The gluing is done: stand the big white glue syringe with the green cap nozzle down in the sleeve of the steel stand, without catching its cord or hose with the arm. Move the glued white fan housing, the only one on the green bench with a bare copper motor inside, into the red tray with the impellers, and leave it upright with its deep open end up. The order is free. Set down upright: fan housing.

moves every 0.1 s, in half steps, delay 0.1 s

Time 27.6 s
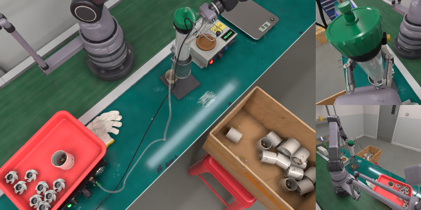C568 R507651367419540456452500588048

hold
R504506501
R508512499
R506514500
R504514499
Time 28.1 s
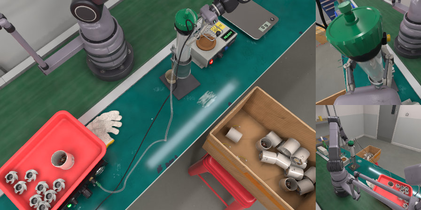C568 R508653367419540456452500588048

R502516499
R500522500
R500536500
R501546502
R501552502
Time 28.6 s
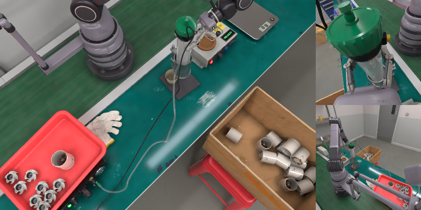C568 R508661367419540456452500588048

R500554500
R500548500
R500536500
R500526500
R500518500
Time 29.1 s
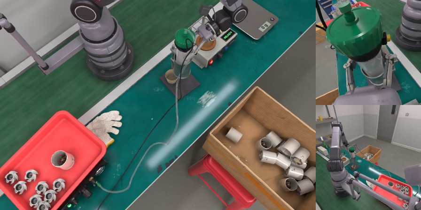C568 R508674367419540456452500588048

R501510502
R503506501
hold
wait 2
R500500500
R500504500500500500525
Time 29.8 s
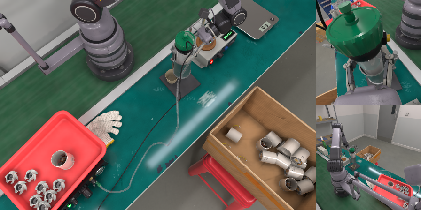C568 R508676367419540456452500588048

hold
R500502500
hold
hold
hold
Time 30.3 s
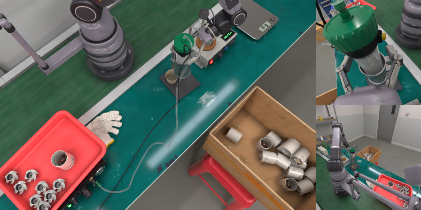C568 R508677367419540456452500588074

R503498501
R515494508
R531488517
R549480528
R562474534500500500518
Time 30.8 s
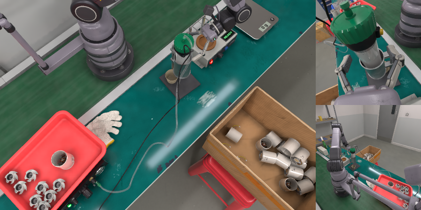C568 R513674370419540456452500588074

R565474537
R559476533
R544482524
R526490515
R513496508
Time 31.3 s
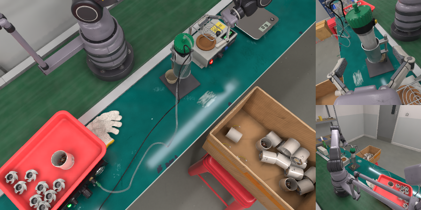C568 R528668378419540456452500588092

hold
hold
hold
hold
hold
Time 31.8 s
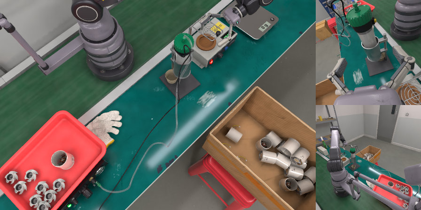C568 R529668379419540456452500588092

hold
hold
hold
hold
hold
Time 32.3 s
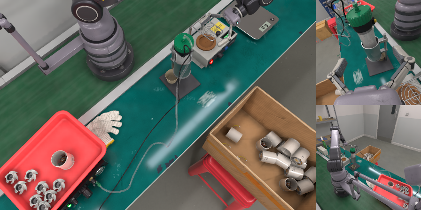C568 R529668379419540456452500588092

done
